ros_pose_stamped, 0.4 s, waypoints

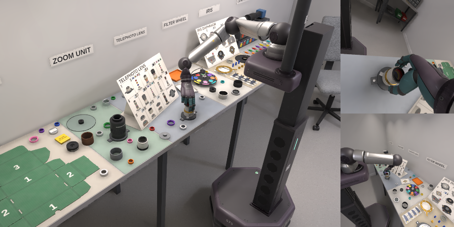R 398 238 69, 1 0 -100, -81 59 -1, 63, tips 16 7 124, 24 86 125, 6 86 126, -10 41 65, -22 39 59. Base. Camera -527 1434 1056, 55 -61 -57, -73 -68 3
pose: {position: {x: 0.3982, y: 0.2385, z: 0.0693}, orientation: {x: -0.453, y: 0.891, z: -0.004, w: 0.006}}
gripper: {position: 0.0634}
thumb: {thumb_x: 0.0156, thumb_y: 0.0075, thumb_z: 0.1243}
index: {index_x: 0.0241, index_y: 0.0857, index_z: 0.1253}
middle: {middle_x: 0.0064, middle_y: 0.0860, middle_z: 0.1257}
ring: {ring_x: -0.0097, ring_y: 0.0411, ring_z: 0.0651}
little: {little_x: -0.0219, little_y: 0.0395, little_z: 0.0589}
base: {forward: 0.0000, left: 0.0000, turn_left: 0.000}

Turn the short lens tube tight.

pose: {position: {x: 0.3966, y: 0.2403, z: 0.0703}, orientation: {x: -0.824, y: 0.566, z: 0.001, w: 0.000}}
gripper: {position: 0.0636}
thumb: {thumb_x: 0.0155, thumb_y: 0.0076, thumb_z: 0.1243}
index: {index_x: 0.0240, index_y: 0.0863, index_z: 0.1252}
middle: {middle_x: 0.0064, middle_y: 0.0859, middle_z: 0.1257}
ring: {ring_x: -0.0097, ring_y: 0.0401, ring_z: 0.0657}
little: {little_x: -0.0209, little_y: 0.0395, little_z: 0.0596}
base: {forward: 0.0000, left: 0.0001, turn_left: 0.000}
